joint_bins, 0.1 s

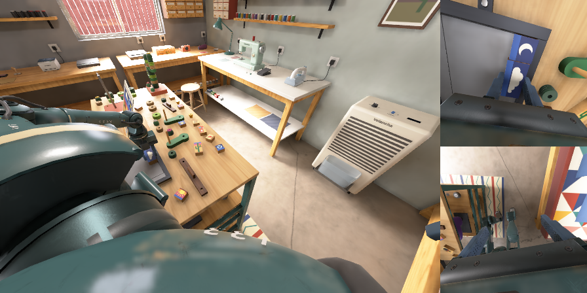R joints 114 57 -93 122 -70 97 -114, 356 -216 319, 0 0 -100, 0 -100 0, 110. L joints 92 102 -122 87 -88 60 59, 249 623 37, 1 0 -100, 96 -27 1, 39. Torso joints 412. Base. Head 39 44. Camera 93 52 564, 56 46 -69, 64 -77 0

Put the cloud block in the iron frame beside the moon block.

128 128 128 128 128 128 128 255 128 128 128 128 128 128 128 69 128 128 128 128 128 128
